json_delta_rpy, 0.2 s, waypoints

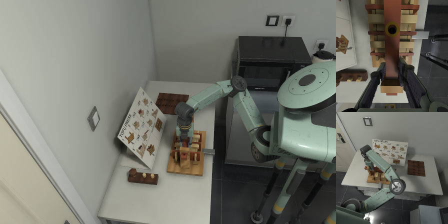R 622 49 173, 0 0 -100, -99 -17 0, 29. Base. Camera 368 864 1227, 28 -67 -69, -94 -32 -7

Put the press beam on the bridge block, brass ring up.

{"arm": {"position": {"x": 0.1, "y": -0.2, "z": 0.5}, "rotation": {"roll": 0.0, "pitch": -0.1, "yaw": -0.3}, "grip": 0.38}, "base": {"forward": -0.4, "left": 0.4, "turn_left": 0.0}}
